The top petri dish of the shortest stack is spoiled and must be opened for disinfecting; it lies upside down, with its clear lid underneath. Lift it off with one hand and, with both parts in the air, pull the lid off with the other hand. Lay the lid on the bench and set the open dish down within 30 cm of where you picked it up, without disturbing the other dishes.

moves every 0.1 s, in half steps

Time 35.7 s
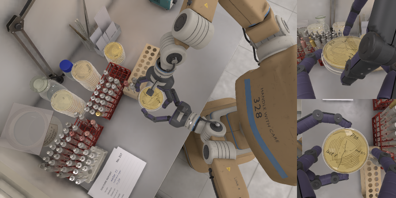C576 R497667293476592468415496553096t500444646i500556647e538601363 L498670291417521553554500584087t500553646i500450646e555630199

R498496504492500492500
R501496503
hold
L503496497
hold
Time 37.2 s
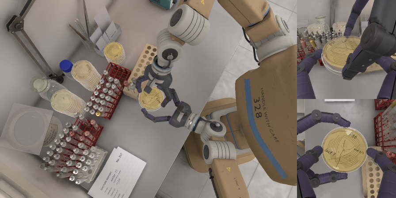C576 R496666293478591466415500553082t500447646i500546647e538602365 L498670291417521553554500584087t500553646i500450647e555630199

Rt500505501i500494500
Rt500505500i500494500
hold
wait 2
R503500499
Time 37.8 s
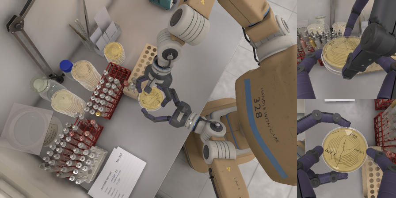C576 R496666293478591466415500553081t500448646i500546647e538602365 L498670291417521553554500584087t500553646i500450647e555630199

hold
hold
hold
L503498497
L503500497
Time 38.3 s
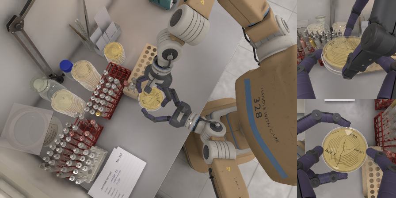C576 R496667293478591466415500553081t500448646i500545647e538603365 L498670291417521553554500584087t500553646i500450647e555630199

L503508497
L503518497
L502534494501498498500
L499546487
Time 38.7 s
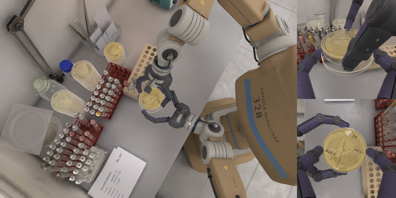C576 R496667293478591466415500553081t500448646i500545647e538603365 L497676290417521552553500585087t500553646i500450646e555632200

L489556471499496497500
R505498498500502500500 L478562456497494497500
R519510502500508500500 L469566445498492495500
R535526509500516500500 L465572439498490495500
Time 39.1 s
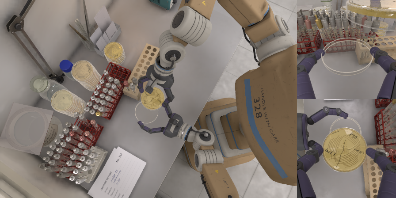C576 R498669294477591467418500557081t500448646i500545647e538603366 L492691281415525547549499587087t500553646i500450646e554636199

R551540513500522500500 L464574437496490494500
R557548518500528500500e497520518 L462576436496490494500
R551554524500530500500 L465572441496490494500
R538560532500532500500 L470572448498492495500
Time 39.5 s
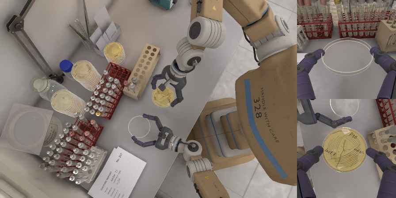C576 R509680299470591472431499573081t500448646i500545647e538606370 L483707268414529541542500591087t500553646i500450646e554645197

R520560539498534499500 L482566466
R504562545501534498500 L495562482499498497500
R496560550501534498500e492520508 L501548494
R491560551500534500500 L502534496500498500500
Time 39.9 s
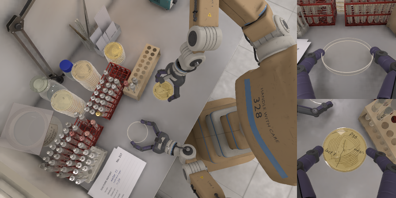C576 R509694309465591480452501588081t500448646i500545647e537611372 L481720264413531539541499591087t500553646i500450646e555654198

R491562551500534500500 L503518499
R492566549502532501500e488524502 L504508500
R494566534502524501500e485526495
R497564516500512500500e482534492
